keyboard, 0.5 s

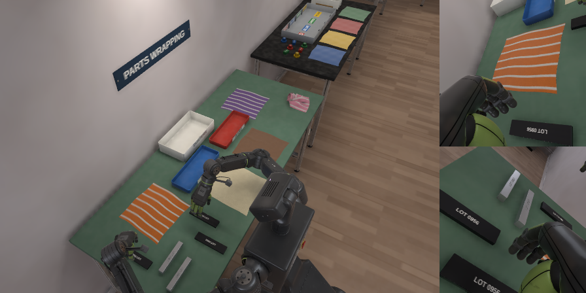R -92 1312 822, 0 100 0, -53 0 -85, 60, tips 15 9 124, 21 84 126, 4 85 125, -12 85 122, -27 83 111. L -372 1234 583, 1 100 0, 7 0 -100, 60, tips 15 -10 125, 21 -84 126, 4 -84 125, -12 -85 122, -27 -87 109. Base. Camera 1407, -1 73 69, 100 1 0

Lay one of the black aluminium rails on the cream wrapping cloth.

R> a2 f18 L> a15 f57 w22 e19
